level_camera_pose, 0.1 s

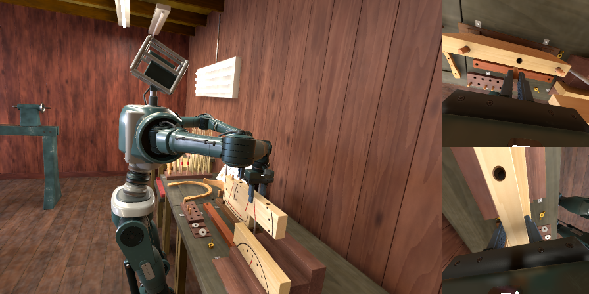R 173 375 898, 0 100 0, -93 0 -36, 38. L 139 384 1224, -1 100 0, 35 0 -94, 11. Base. Camera 653, 2 19 98, 100 -8 0
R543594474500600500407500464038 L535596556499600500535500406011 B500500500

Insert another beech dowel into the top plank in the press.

R543593474500600500407500464000 L539594556500600500535500406000
